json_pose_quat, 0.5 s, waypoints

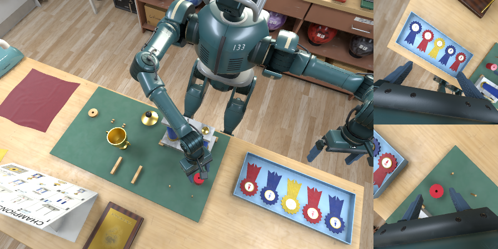R 545 94 104, 16 24 -96, 84 -55 0, 66. L 382 462 295, 20 7 -98, 34 -94 1, 110. Base. Camera 771 136 984, -41 -18 -90, -41 91 1
{"right": {"position": [0.545, 0.094, 0.104], "rotation": [0.070, -0.869, -0.472, -0.131], "gripper": 0.066}, "left": {"position": [0.382, 0.462, 0.295], "rotation": [0.015, -0.979, -0.172, -0.105], "gripper": 0.110}, "base": [0.000, 0.000, 0.000]}

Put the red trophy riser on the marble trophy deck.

{"right": {"position": [0.547, 0.094, 0.039], "rotation": [0.080, -0.853, -0.498, -0.132]}}
